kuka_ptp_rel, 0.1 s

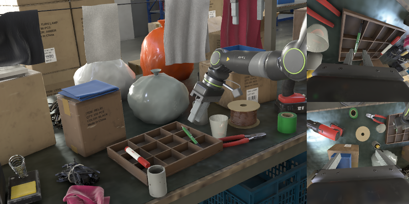R joints 57 -19 61 -6 -115 25, 599 38 1146, 0 0 -100, 0 100 0, 110. L joints 14 6 71 -18 -70 21, 537 341 868, 27 38 -89, -29 91 30, 28. Torso joints 931. Camera -281 950 1294, 82 -46 -33, -51 -85 -9

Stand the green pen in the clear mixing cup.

R: PTP_REL {A1 -0.02, A2 -0.06, A3 0.05, A4 -0.06, A5 -0.03, A6 0.01}
L: PTP_REL {A1 2.03, A2 -0.18, A3 -4.99, A4 -1.52, A5 1.26, A6 0.40}
